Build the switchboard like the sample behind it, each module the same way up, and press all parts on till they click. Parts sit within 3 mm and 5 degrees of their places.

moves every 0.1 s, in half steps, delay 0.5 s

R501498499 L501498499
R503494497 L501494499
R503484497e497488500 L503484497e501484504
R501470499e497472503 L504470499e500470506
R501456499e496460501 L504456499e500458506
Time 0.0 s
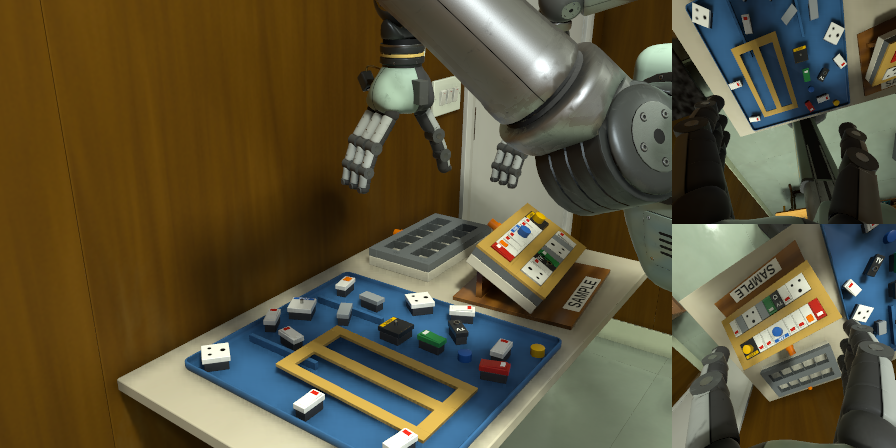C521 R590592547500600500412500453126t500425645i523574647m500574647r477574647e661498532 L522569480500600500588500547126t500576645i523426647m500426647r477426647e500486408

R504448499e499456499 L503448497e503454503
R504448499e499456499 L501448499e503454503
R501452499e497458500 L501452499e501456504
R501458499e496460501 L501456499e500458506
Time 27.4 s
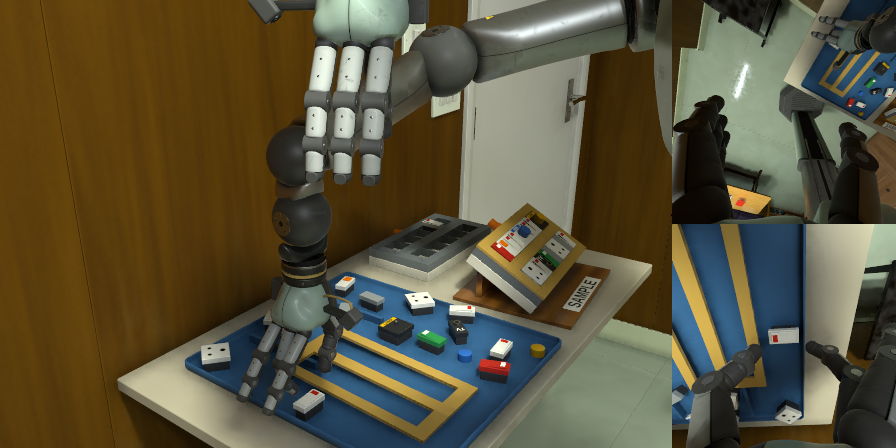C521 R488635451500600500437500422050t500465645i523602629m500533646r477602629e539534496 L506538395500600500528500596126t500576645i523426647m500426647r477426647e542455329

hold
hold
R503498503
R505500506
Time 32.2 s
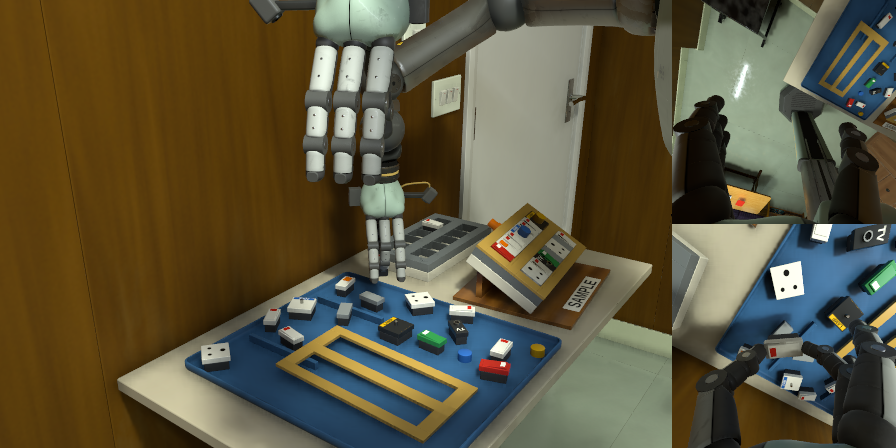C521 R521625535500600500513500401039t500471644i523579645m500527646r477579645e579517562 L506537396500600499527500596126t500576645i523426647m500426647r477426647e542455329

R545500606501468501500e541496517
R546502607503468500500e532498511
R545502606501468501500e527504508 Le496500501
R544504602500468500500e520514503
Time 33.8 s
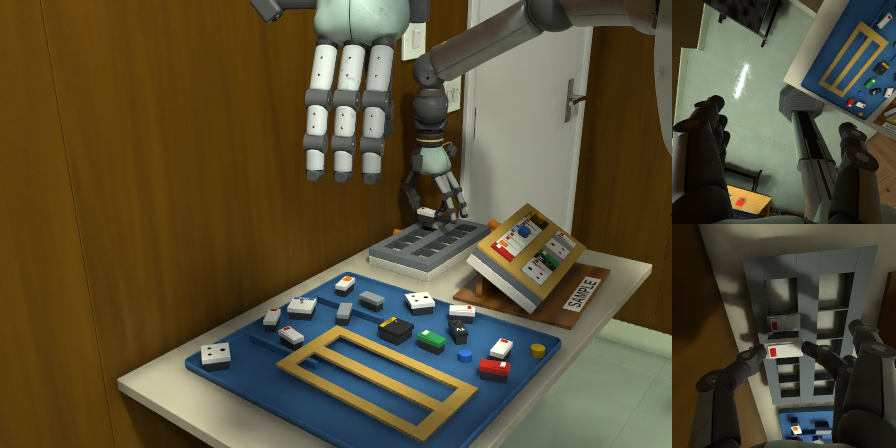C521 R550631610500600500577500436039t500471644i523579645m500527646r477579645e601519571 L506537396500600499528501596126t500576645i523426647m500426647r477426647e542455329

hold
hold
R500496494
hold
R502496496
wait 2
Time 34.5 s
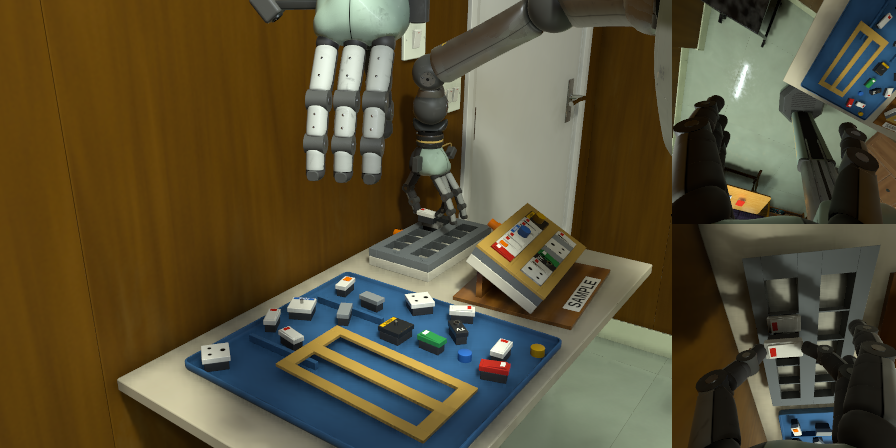C521 R550632610500600500577500436039t500471644i523579645m500527646r477579645e601519571 L506537396500600499528501596126t500576645i523426647m500426647r477426647e542455329

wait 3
R503504494
R502510493
R503512494
R503512497
R503510497
R500508497
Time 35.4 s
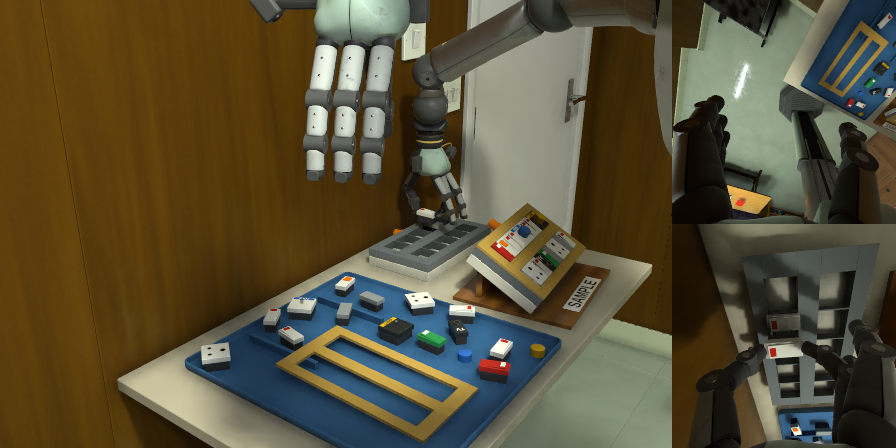C521 R550631609500600500577500436039t500471644i523579645m500527646r477579645e601519571 L506537396500600499528501596126t500576645i523426647m500426647r477426647e542455329

R500508497
R500512494
R502512496
R503512497
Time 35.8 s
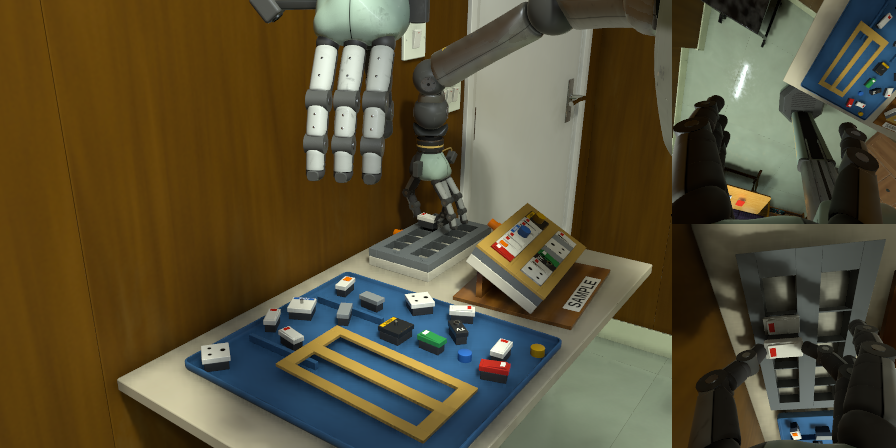C521 R550635609500600500577500436039t500471644i523579645m500527646r477579645e600521570 L506537396500600499528501596126t500576645i523426647m500426647r477426647e542455329

hold
R501506499
hold
hold
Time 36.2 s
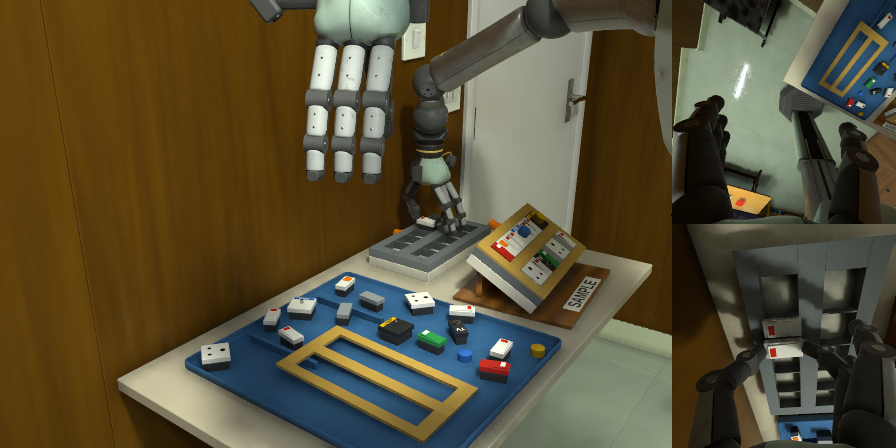C521 R550637609500600500577500436038t500471644i523579645m500527646r477579645e599522570 L506537396500600499528501596126t500576645i523426647m500426647r477426647e542455329

R503502497t500510498m500485496
R503500497t500501500m500499500
R503498500t500499500m500501500
hold
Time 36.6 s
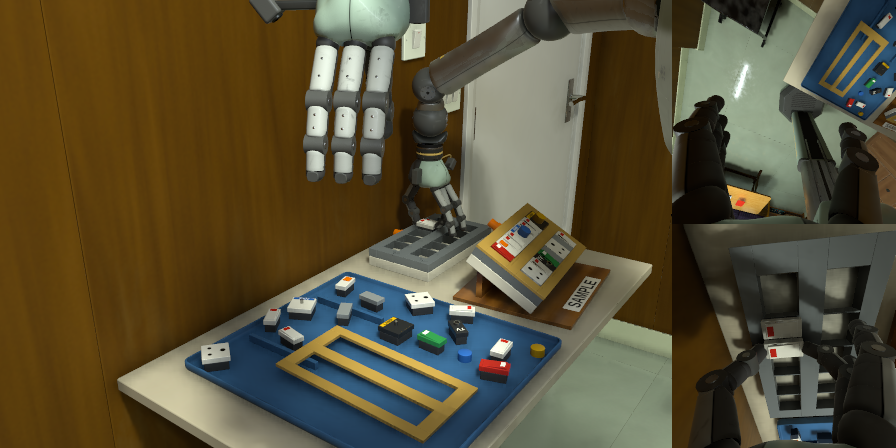C521 R550638609500600500577500436038t500471644i523579645m500527646r477579645e599523570 L506537396500600499528500596126t500576645i523426647m500426647r477426647e542455329

R503498497t500499500m500499500
R503494497t500499500m500499500
R503484497t500497500m500502500
R503474497t500497500
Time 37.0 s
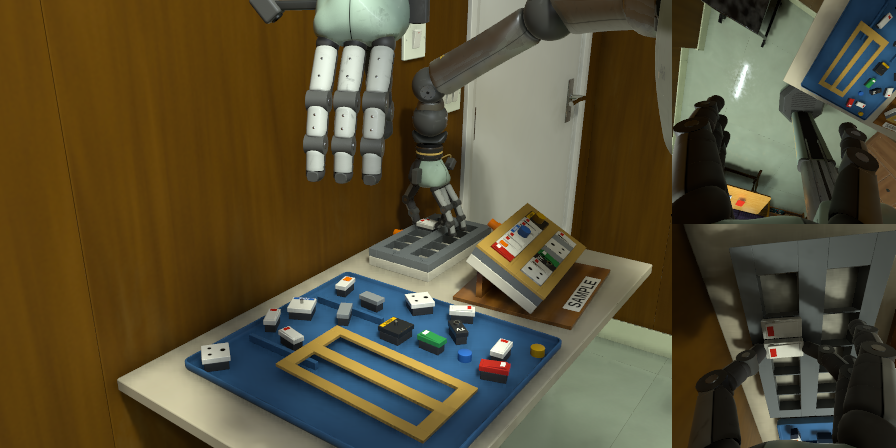C521 R550638609500600500577500436042t500470645i523579645m500529646r477579645e599523570 L506538396500600499528501596126t500576645i523426647m500426647r477426647e542455329

R503470497i500502499r500502499
R502476496i500512493r500512493
R500486497i500516491m500501500r500516491
Ri500516490r500516490
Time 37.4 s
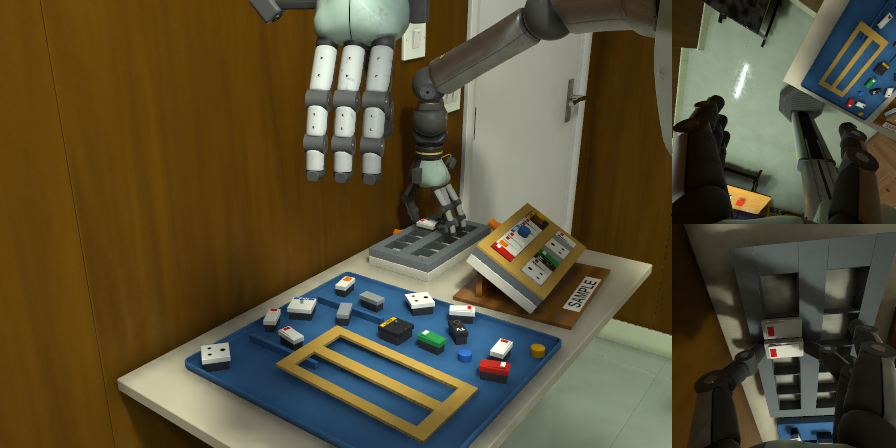C521 R550637609500600500577500436044t500468645i523579645m500530646r477579645e600522570 L506537396500600499527501596126t500576645i523426647m500426647r477426647e542455329

Ri500512491r500512491
Ri500509493r500509493
Rt500501500i500506495m500499500r500506495
R504496496503500503500t500505500m500495500
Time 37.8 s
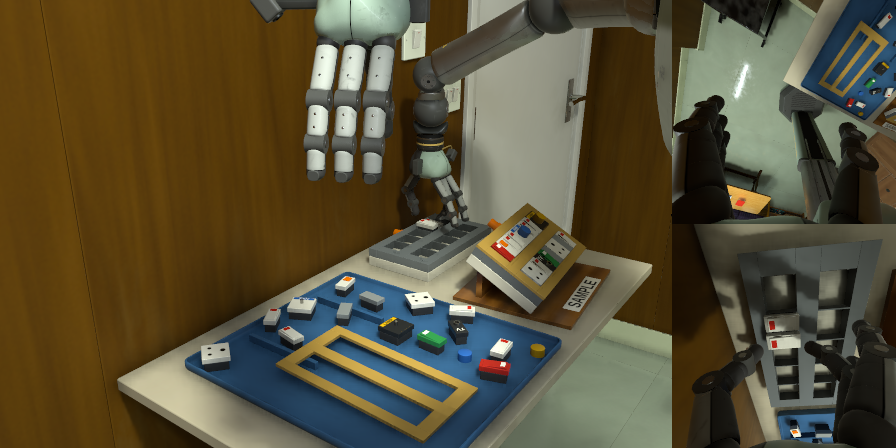C521 R550632609500600500577500436048t500466645i523588640m500532646r477588640e601520571 L506537396500600499528501596126t500576645i523426647m500426647r477426647e542455329

R504496496504500504500t500508500m500492500
R503498497504500504500t500511500m500489500
R503498497504500504500t500511500m500488500
R503498497505500506500t500501500m500497500
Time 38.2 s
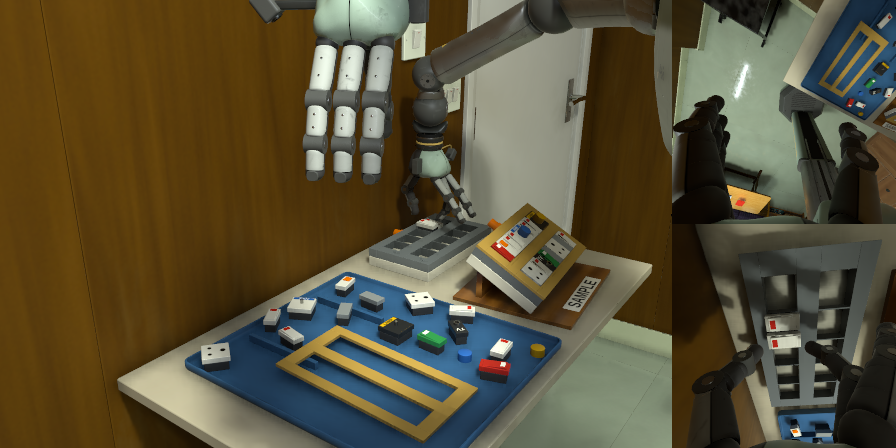C521 R550632609500600500577500436048t500466645i523602630m500532646r477602630e601520571 L506537396500600499528501596126t500576645i523426647m500426647r477426647e542455329

Rt500505499i500501499m500493498r500501499
R501498499503500503500t500502500i500503497m500498500r500503497
Rt500504500m500497500
Rt500503501m500499501
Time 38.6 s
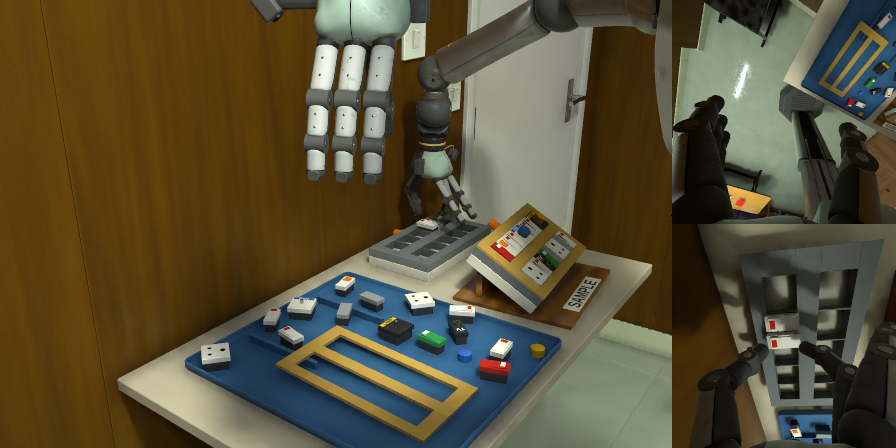C521 R551632609497600503577504436028t500476645i523599632m500522646r477599632e605519572 L506537396500600499528501596126t500576645i523426647m500426647r477426647e542455329

R502498496t500502500m500496499
Rt500500501m500500501
R503500497t500501500m500499500
R501508499t500504499i500503498m500495499r500503498
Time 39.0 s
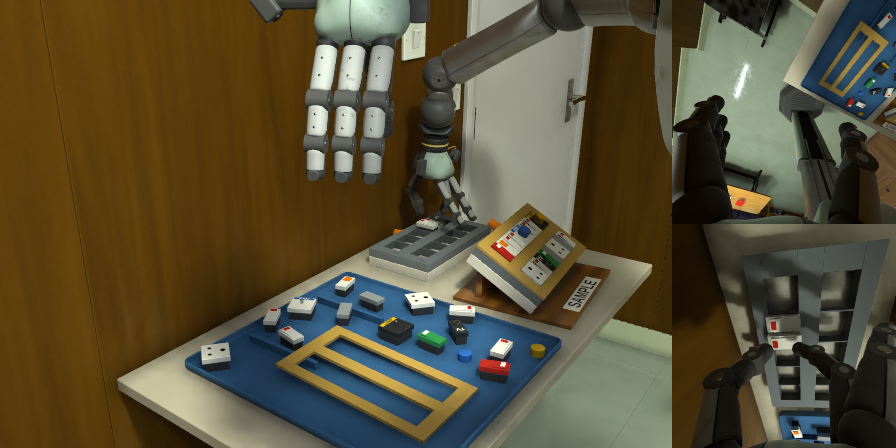C521 R550633609494600505577507436020t500480644i523599633m500517646r477599633e608519572 L506537396500600499528501596126t500576645i523426647m500426647r477426647e542455329

R500516497t500501500i500504496m500501500r500504496
R502524496
R501528499
R503528497
R503526497
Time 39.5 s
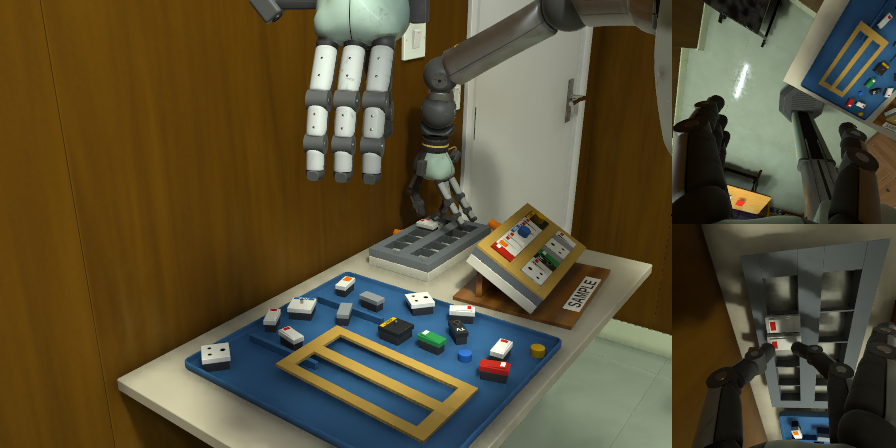C521 R551634609494600505577507436016t500481645i523599632m500515646r477599632e608520572 L506537396500600499528501596126t500576645i523426647m500426647r477426647e542455329

Rt500503499i500498502m500499501r500498502
R503520497t500506498i500496504m500494499r500496504
Rt500508498i500494505m500492498r500494505
Ri500494505r500494505
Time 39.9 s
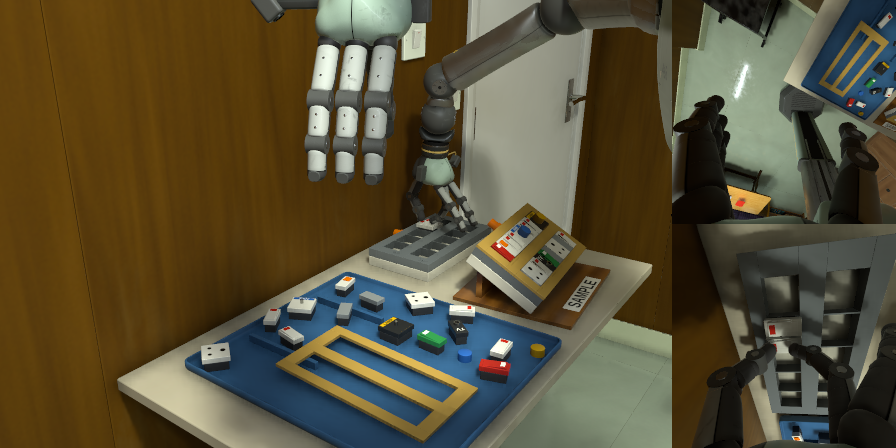C521 R550637609494600505576508436013t500482644i523602629m500513644r477602629e606521572 L506537395500600500528500596126t500576645i523426647m500426647r477426647e542455330

R504514496t500506499i500495504r500495504
R507492493t500498501i500499501m500505502r500499501
R503468489497500497500t500485502i500504497m500519504r500504497
R484456471499508499500t500479502i500507494m500527504r500507494
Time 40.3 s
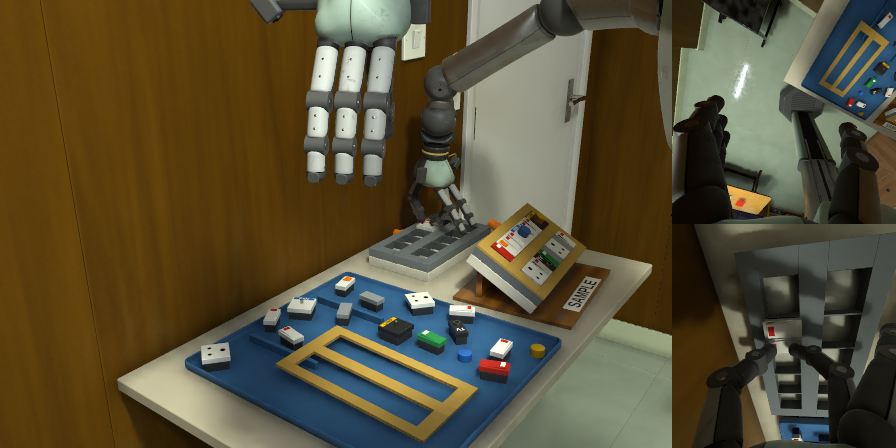C521 R550637609494600506576509436008t500484643i523599632m500510643r477599632e606522572 L506538395500600500528500596126t500576645i523426647m500426647r477426647e541455330

R462460448499518499500t500480502m500523503
R443474425497526497500t500487501m500514501
R429482413497532497500e447496487
R428488412499532499500e438498487
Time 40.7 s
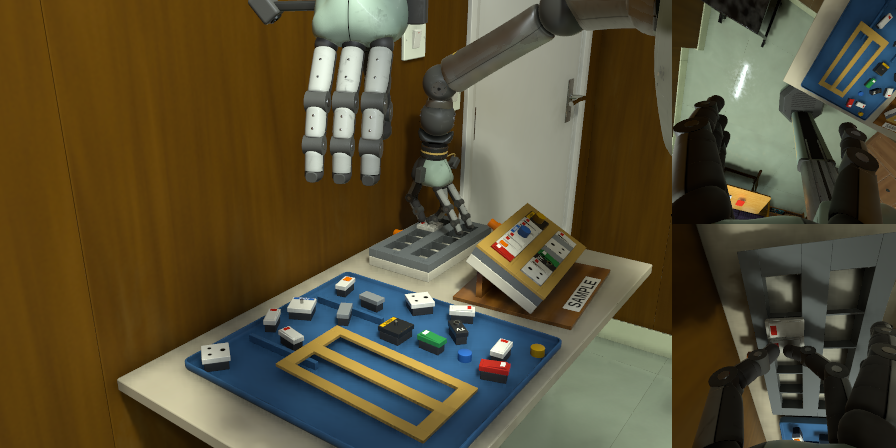C521 R550635608494600505577508436011t500483643i523597634m500512644r477597634e607520572 L506538396500600499527501596126t500576645i523426647m500426647r477426647e542455330

R425490412499532499500e433502481
R428494409497534497500
R428496409497534500500
R428496409497534500500
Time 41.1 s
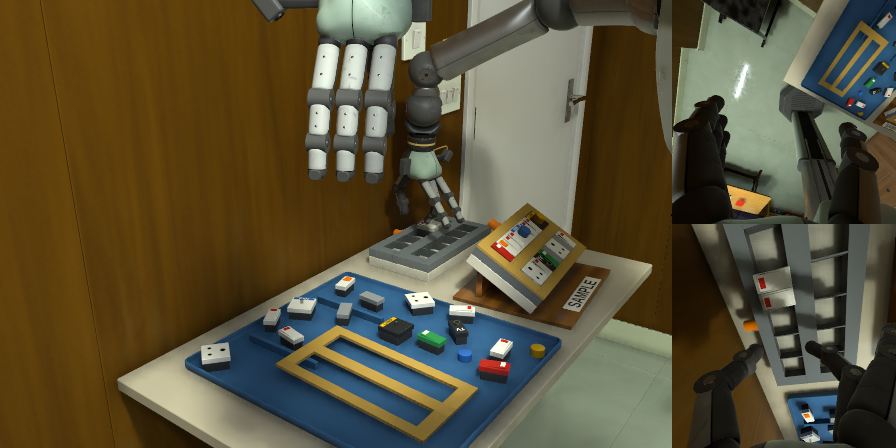C521 R538629594496600504563506423051t500465645i523602629m500534647r477602629e601518571 L506537396500600499527501596126t500576645i523426647m500426647r477426647e542455329

R429498410499532499500
R426500407497534500500
R428502409497534500500
R429504413497532500500
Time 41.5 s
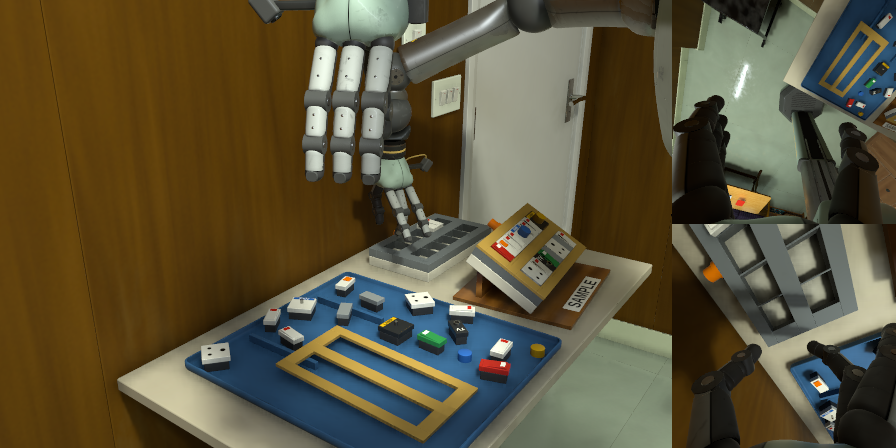C521 R521628574498600503542504409053t500464645i523602629m500535647r477602629e588519566 L506537396500600499528501596126t500576645i523426647m500426647r477426647e542455329

R426506410497532500500e417516430
R429510410497532500500
R429510410499532501500
R443516425499528501500
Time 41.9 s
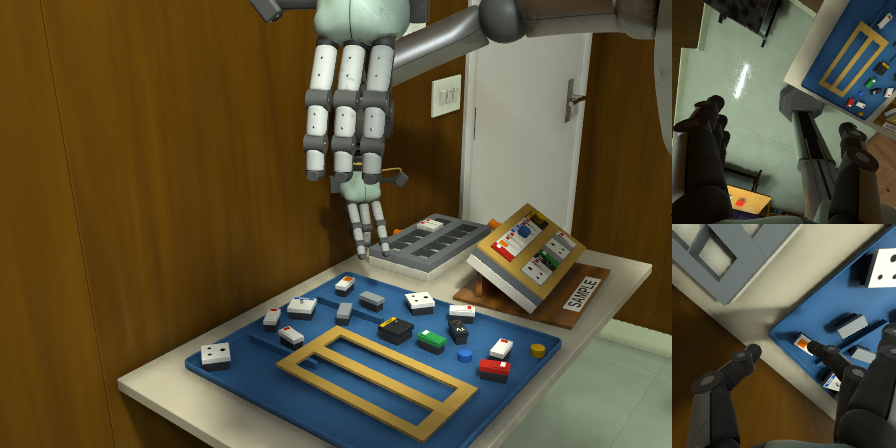C521 R506628554500600502517502402053t500464645i523602629m500535647r477602629e572523557 L506537396500600499528501596126t500576645i523426647m500426647r477426647e542455329

R456520442499522501500
R471520464499514501500
R488520481499508501500
R499514496
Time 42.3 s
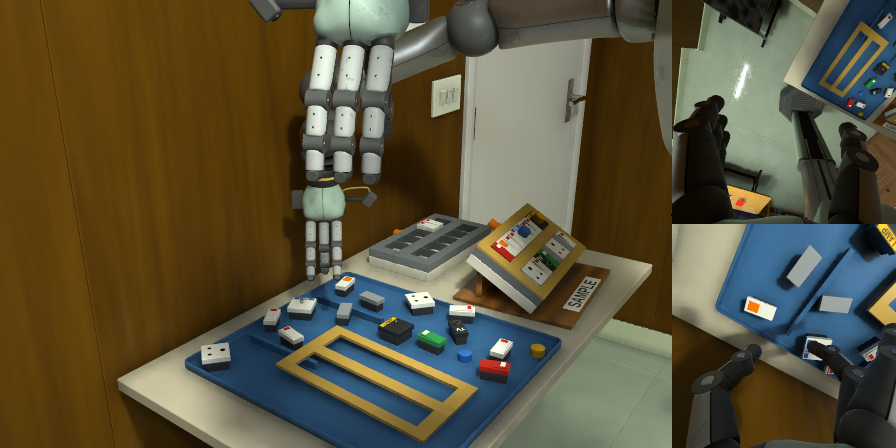C521 R489630534500600500493500400053t500464645i523602629m500535647r477602629e556528541 L506537396500600499527501596126t500576645i523426647m500426647r477426647e542455329

R503506500
hold
hold
hold
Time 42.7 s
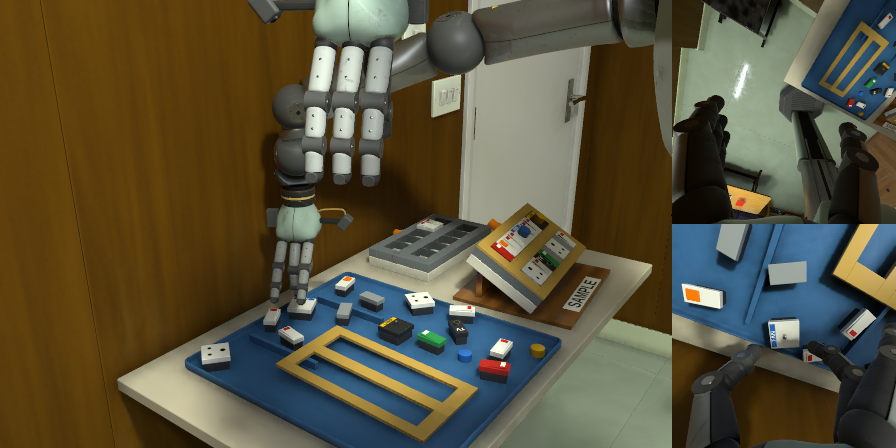C521 R482635525500600499480499402053t500464645i523602629m500535647r477602629e549532529 L506538395500600500528500596126t500576645i523426647m500426647r477426647e542455329

hold
hold
R506500503
hold
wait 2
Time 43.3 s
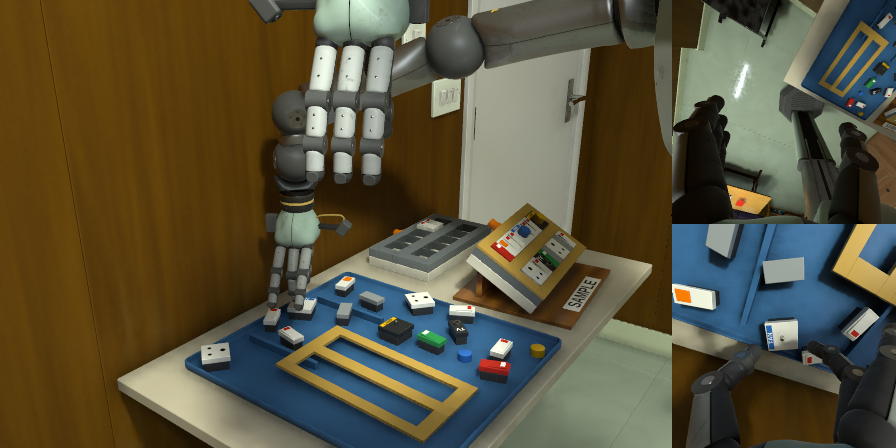C521 R481636525499600499480499402053t500464645i523602629m500535647r477602629e549533529 L506538395500600500527500596126t500576645i523426647m500426647r477426647e542455329

hold
hold
hold
R506510500
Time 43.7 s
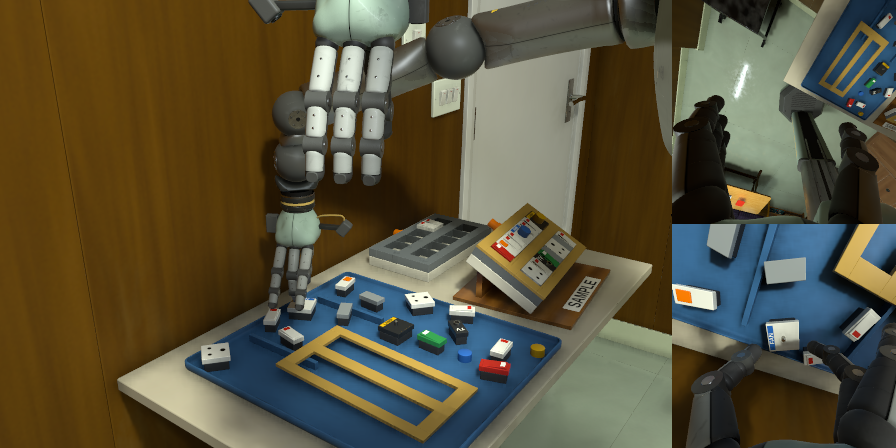C521 R482637525499600499480499402053t500464645i523602629m500535647r477602629e549533529 L506538395500600499528500596126t500576645i523426647m500426647r477426647e542455329

R506524500
R506532500
R503528500
R503522500
R504512499
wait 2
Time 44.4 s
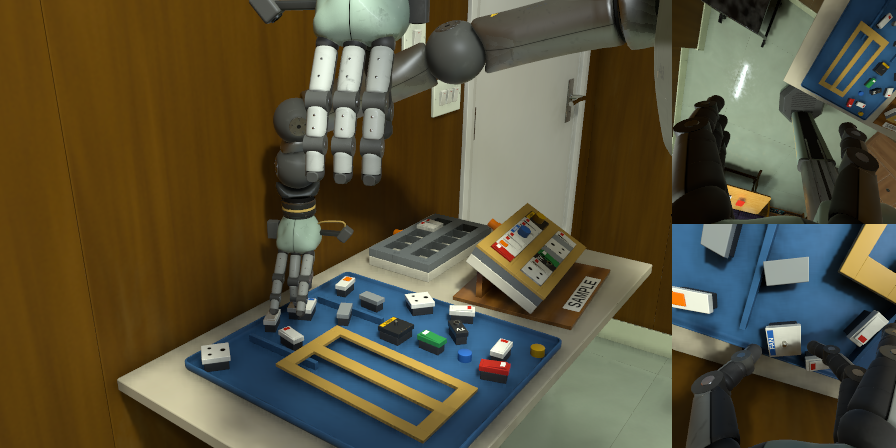C521 R482641526499600499480499402053t500464645i523602629m500535647r477602629e549536527 L506537395500600499528500596126t500576645i523426647m500426647r477426647e542455329

hold
Rt500504500m500496500
Rt500505500m500495500
Rt500505500m500495500
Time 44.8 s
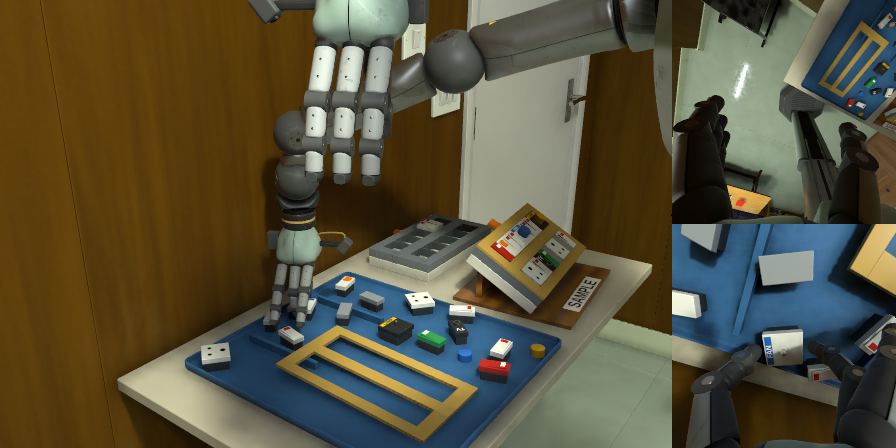C521 R482645526500600499480499402053t500464645i523602629m500535647r477602629e548538524 L506538395500600499528500596126t500576645i523426647m500426647r477426647e542455329

Rt500506500m500495500
Rt500502500m500498500
Rt500506498i500499501m500491498r500499501
Rt500513496i500494505m500480494r500494505
Rt500520493m500470489
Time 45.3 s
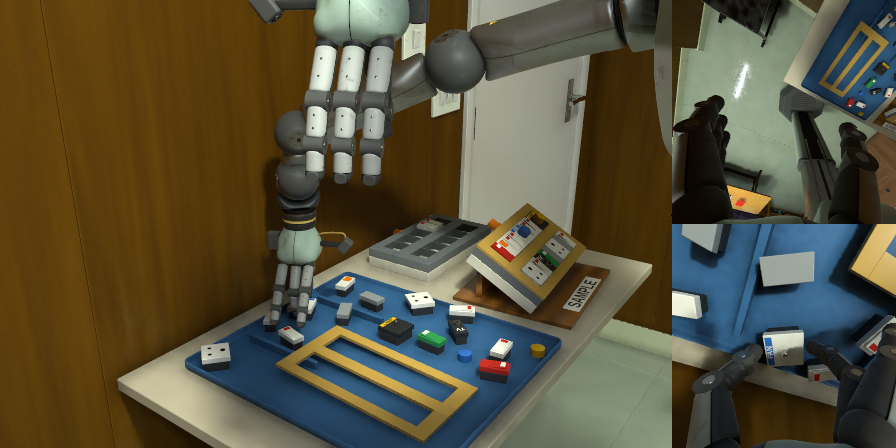C521 R482645526499600499480499402047t500467645i523602629m500532647r477602629e548538525 L506538395500600500528500596126t500576645i523426647m500426647r477426647e542455329

R503490500t500519494i500494505r500494505
R503476500t500520494i500494505m500471489r500494505
R510458505500498500500t500519494i500493505r500493505
R518440516500494500500i500493505r500493505
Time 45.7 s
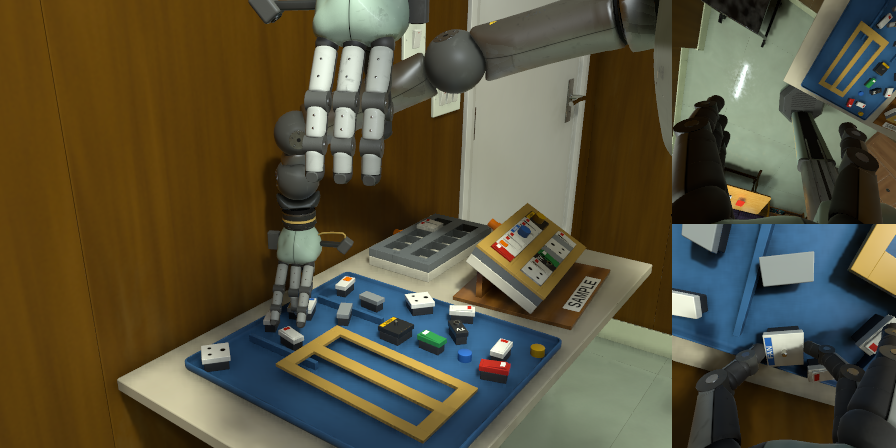C521 R482645526499600499480499402040t500471645i523601630m500528646r477601630e548538525 L506538395500600499528500596126t500576645i523426647m500426647r477426647e542455329

R536438538500486500500i500493504r500493504
R555450561500476500500i500493504r500493504
R568462578500468500500i500493504r500493504
R574472587500466500500i500493504r500493504e559466571
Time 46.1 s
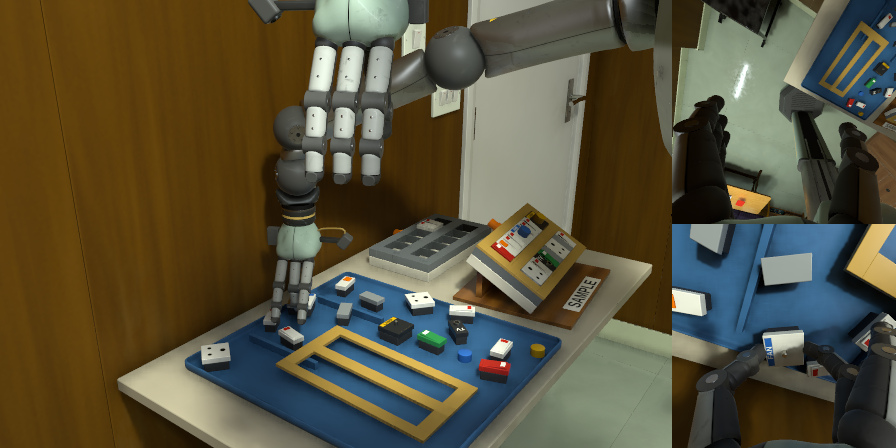C521 R482640526499600499481499402039t500471644i523593637m500528646r477593637e549535528 L506538395500600500528500596126t500576645i523426647m500426647r477426647e542455329

R574480587500466500500
R574486584500464500500
R574488584500464500500
R574490584500466500500
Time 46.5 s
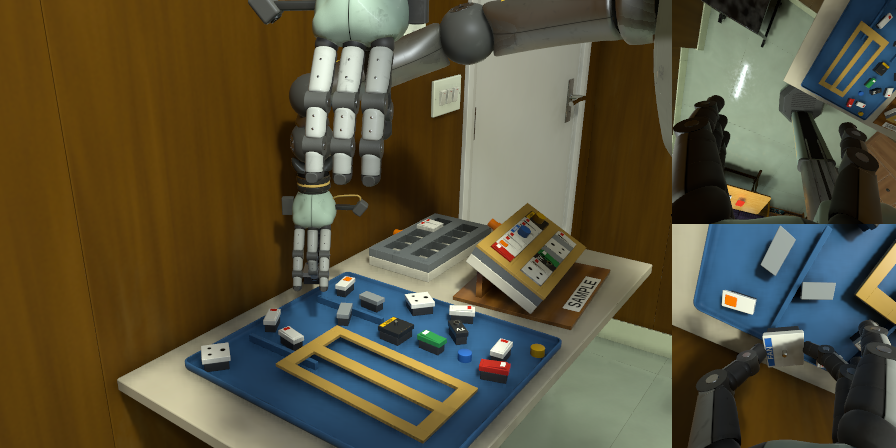C521 R492629538499600499498499400039t500471644i523585642m500528646r477585642e560527545 L506538395500600500528500596126t500576645i523426647m500426647r477426647e542455329

R575492586501466499500
R575494586501464499500
R572496586500464500500
R573500583500466500500e545490521
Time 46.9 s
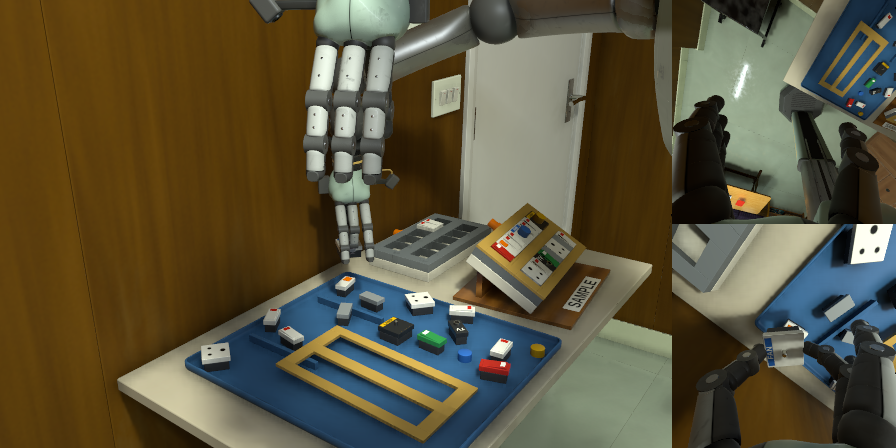C521 R508626557499600499525500403039t500471644i523580644m500528646r477580644e575521559 L506537396500600499528500596126t500576645i523426647m500426647r477426647e542455329

R573502583500466500500e541492517
R571504584501464501500e541494514
R568510578503468500500
R558512564503472500500
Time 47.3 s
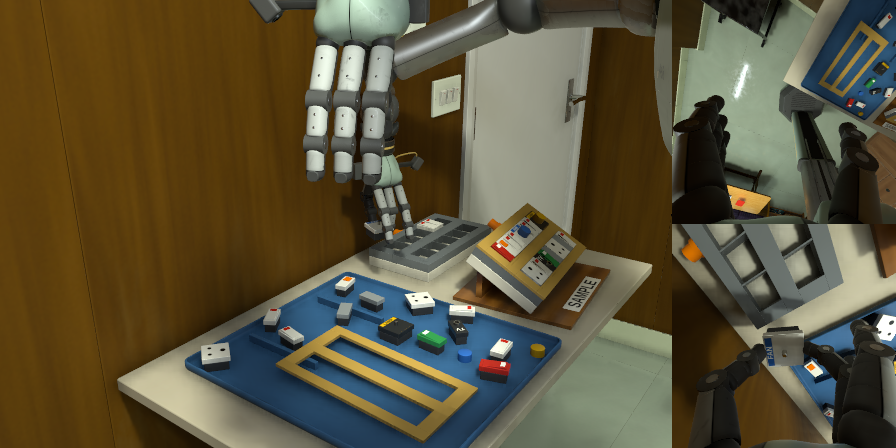C521 R524625577500600499550500413039t500471644i523580644m500528646r477580644e589519567 L506537396500600499528500596126t500576645i523426647m500426647r477426647e542455329

R540514542500480500500
R523518525500490500500
R511516509500496500500
R504510502
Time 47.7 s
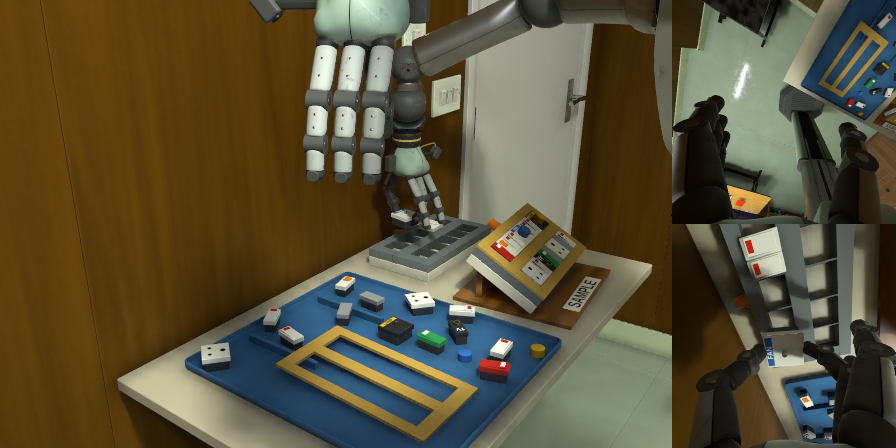C521 R539627596500600500570500429039t500471644i523580644m500528646r477580644e599517570 L506537396500600499528501596126t500576645i523426647m500426647r477426647e542455329

hold
hold
hold
hold
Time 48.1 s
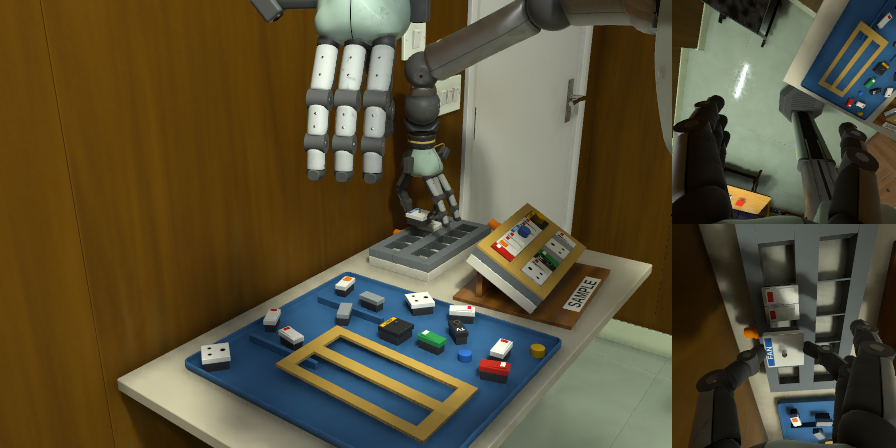C521 R545631603500600500577500436039t500471644i523580644m500528646r477580644e600519570 L506537396500600499528501596126t500576645i523426647m500426647r477426647e542455329

hold
R500496494
hold
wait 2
R500498497
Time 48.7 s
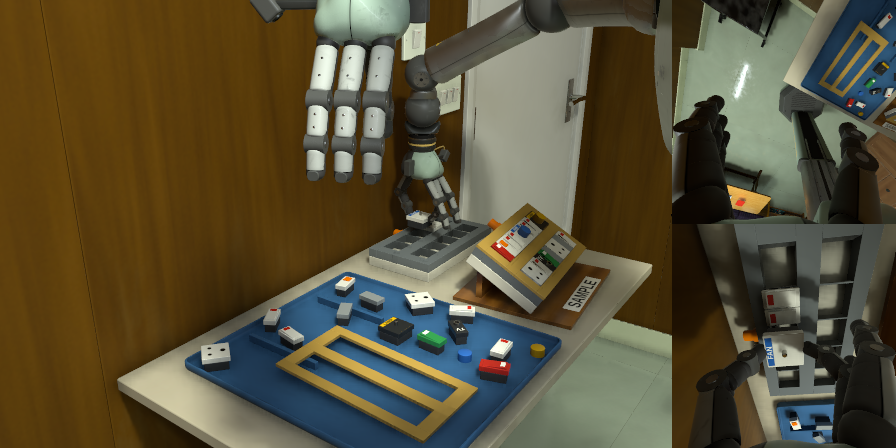C521 R545631603500600500577500436039t500471644i523580644m500528646r477580644e600519570 L506537396500600499528501596126t500576645i523426647m500426647r477426647e542455329

hold
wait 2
R502504496
R502514496500498500500
R502516496
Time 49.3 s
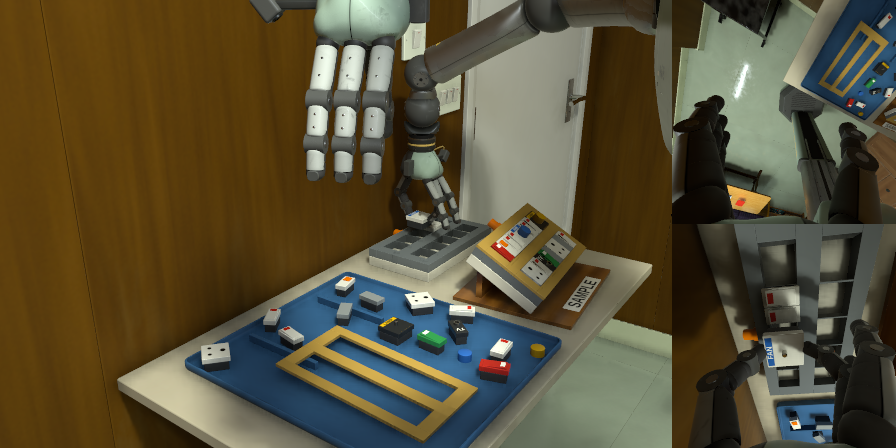C521 R545631603500600500577500436039t500471644i523580644m500528646r477580644e600519570 L506537396500600499528501596126t500576645i523426647m500426647r477426647e542455329

R502514496
R500510497500500500500
R501508499
R502508496
R502508496
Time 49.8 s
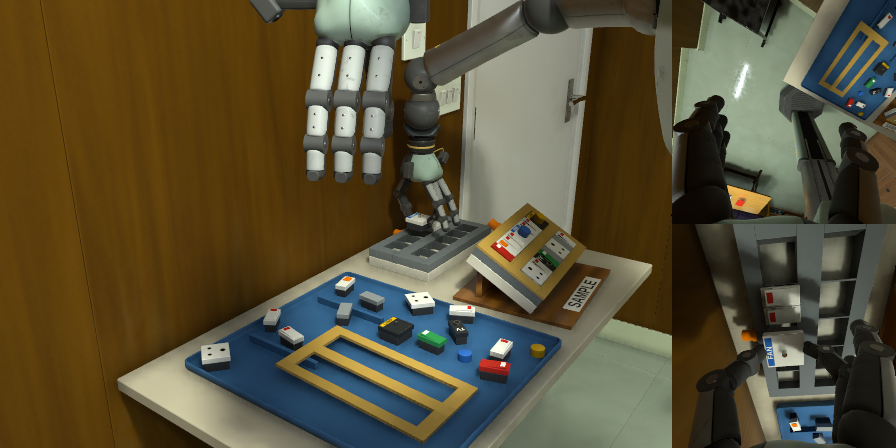C521 R545634602500600500578500437039t500471644i523580644m500528646r477580644e598521570 L506537396500600499528501596126t500576645i523426647m500426647r477426647e542455329

R500506497
R500504497
hold
hold
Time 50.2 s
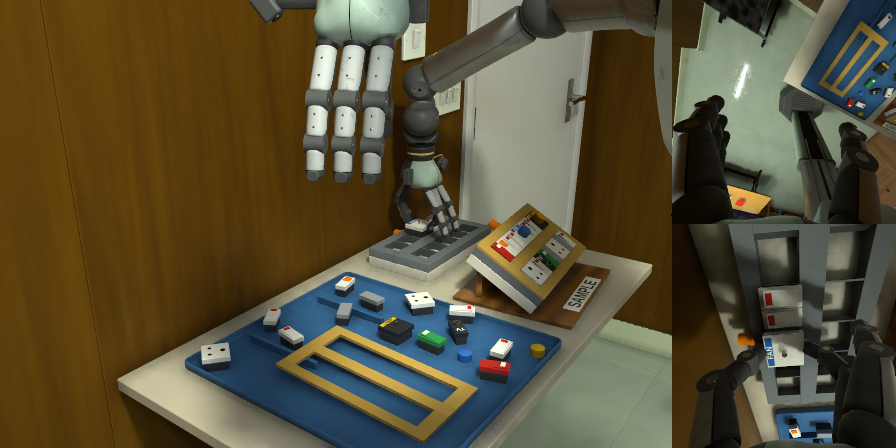C521 R545637602500600499578499437039t500472644i523580644m500528646r477580644e597522569 L506537396500600499528501596126t500576645i523426647m500426647r477426647e542455329

hold
R501498499t500510498m500484496
R501500499t500501500m500499500
Rt500499500m500501500
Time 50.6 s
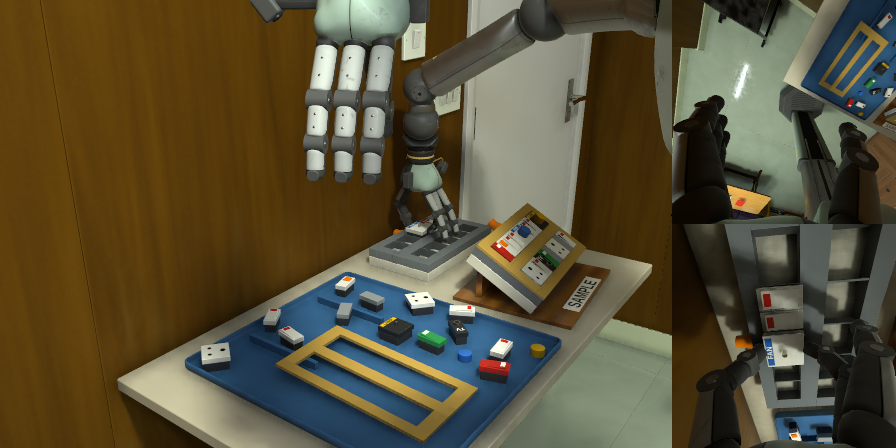C521 R545639602500600499578499437038t500472644i523580644m500528646r477580644e597523569 L506537396500600499528501596126t500576645i523426647m500426647r477426647e542455329

hold
Rt500499500
R502494496t500499500m500500499
R502488496t500497500m500502500
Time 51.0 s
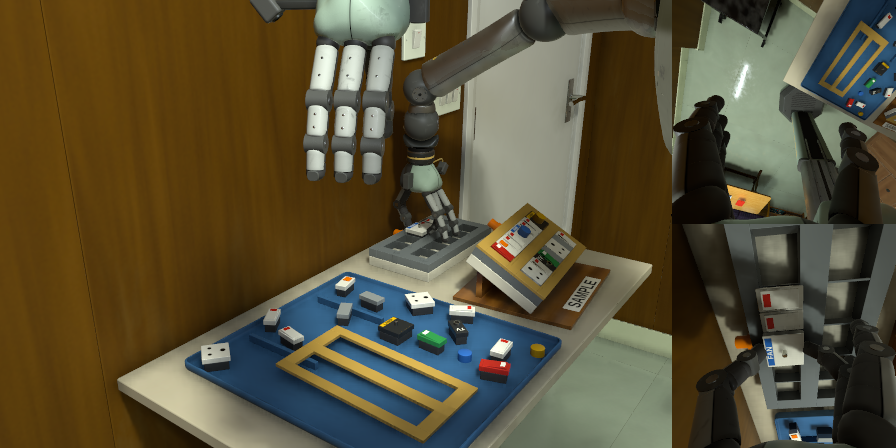C521 R545639602500600499578499437039t500471644i523580644m500528646r477580644e597523569 L506537396500600499528501596126t500576645i523426647m500426647r477426647e542455329

R501480499t500497500m500502500
R501478499
R503482497i500510494r500510494
R503488497i500514492r500514492
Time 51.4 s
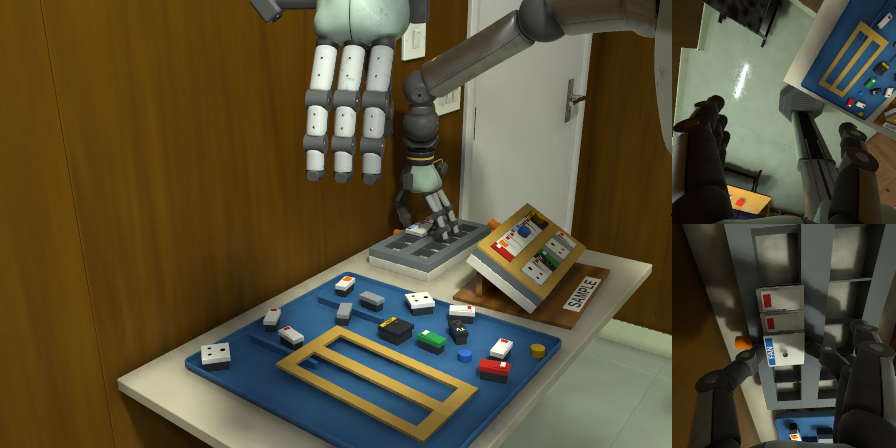C521 R545639602500600499578499437043t500470645i523580644m500530646r477580644e597523569 L506537396500600499527501596126t500576645i523426647m500426647r477426647e542455329

Rt500499500i500514492r500514492
R500498497i500511492r500511492
Ri500509493r500509493
Ri500508493r500508493
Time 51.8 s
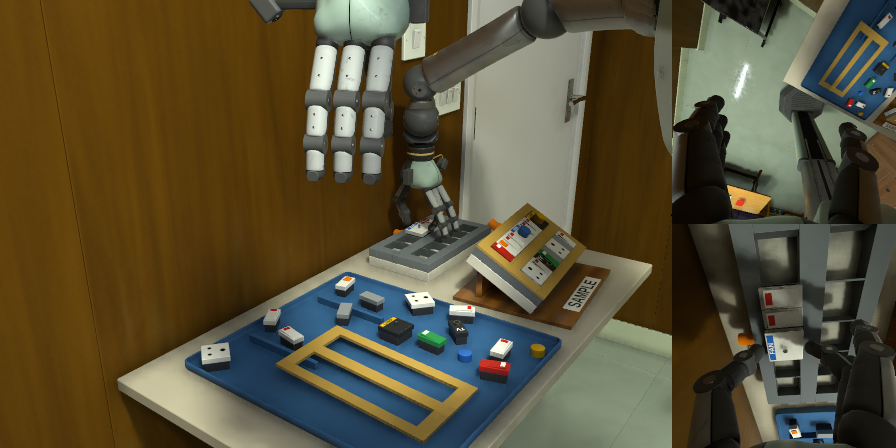C521 R544635602500600500578500437047t500467645i523580644m500532646r477580644e598521570 L506537396500600499528501596126t500576645i523426647m500426647r477426647e542455329

hold
Rt500503500m500497500
Rt500507500m500494500
Rt500510500m500490500
